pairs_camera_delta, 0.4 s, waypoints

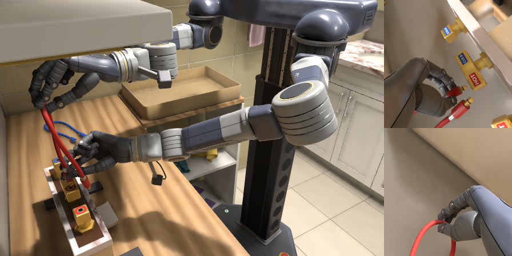R -251 -45 509, -68 72 -10, -48 -55 -69, 4, tips 17 35 126, 26 54 127, 8 55 127, -10 43 56, -22 42 51. L -263 93 644, -68 40 -62, 73 37 -57, 8, tips 15 -35 124, 25 -58 126, 6 -58 125, -10 -42 56, -22 -41 52. Base. Camera 1432, 0 -86 -50

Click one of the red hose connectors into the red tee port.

R: position x=-2 y=+0 z=+1 rotation rx=-0.1 ry=+0.0 rz=+0.0 grip=-4 thumb thumb_x=+1 thumb_y=+28 thumb_z=-11 index index_x=-5 index_y=-14 index_z=-6 middle middle_x=-3 middle_y=-14 middle_z=-7 ring ring_x=+0 ring_y=+0 ring_z=+0 little little_x=+0 little_y=+0 little_z=+0 | L: position x=-1 y=+0 z=+0 rotation rx=-0.3 ry=+0.0 rz=+0.0 grip=-8 thumb thumb_x=+8 thumb_y=-48 thumb_z=-30 index index_x=-7 index_y=+27 index_z=-14 middle middle_x=-1 middle_y=+24 middle_z=-14 ring ring_x=+0 ring_y=+0 ring_z=+0 little little_x=+1 little_y=+1 little_z=+0 | base forward=+0 left=+0 turn_left=+0.0
